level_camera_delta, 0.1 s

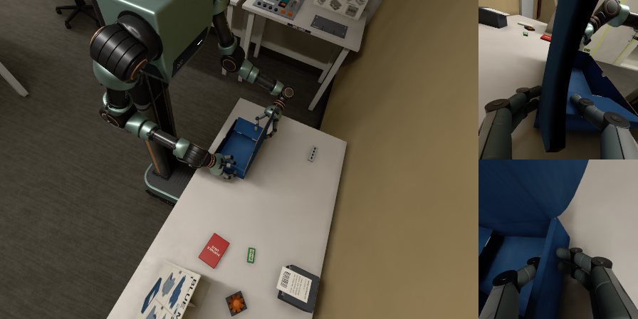R 100 903 457, 70 70 13, -17 34 -93, 9, tips 0 -21 146, 12 5 142, -12 6 142. L 233 879 669, -51 40 -77, -86 -22 45, 43, tips 0 27 145, 12 -31 146, -12 -37 146. Base. Camera 1753, 12 86 49, 99 -14 0

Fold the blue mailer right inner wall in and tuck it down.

R497512496500498506491t500518493i500501500m500500501 L498508503500501499485t500492498i500510499m500504500 B500500500
